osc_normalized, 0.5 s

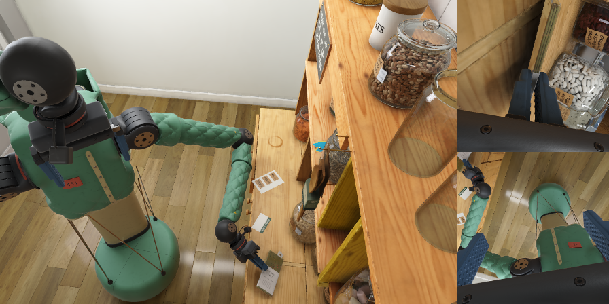R 536 96 1668, 0 0 -100, 0 -100 0, 110. L 660 470 895, 79 37 -49, 40 30 87, 7. Camera 952 145 2125, -55 31 -78, 49 87 0

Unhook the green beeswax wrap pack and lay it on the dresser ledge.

[0.000, 0.001, 0.000, 0.000, 0.000, 0.000, -1.00, -0.013, -0.020, -0.024, -0.037, 0.121, 0.051, 0.54]
